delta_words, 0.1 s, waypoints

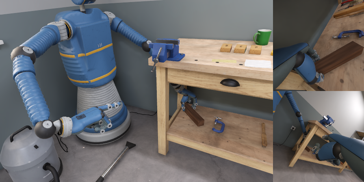R -210 625 789, 44 85 30, 69 -53 49, 0, tips 68 116 154, 46 225 160, 9 57 116, -17 53 108. L 413 975 1463, -4 100 -7, -97 -6 -24, 52, tips 26 -33 198, 41 -111 199, 12 -111 200, -18 -65 96. Camera 1013, -3 46 89, 100 7 0

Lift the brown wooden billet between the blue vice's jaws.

R right 0 tipaway 0t501500500i501504494m500500500r500499501 L left 1 near 1 tipaway 0 close 14t501490498i500503499m500505498r500499498
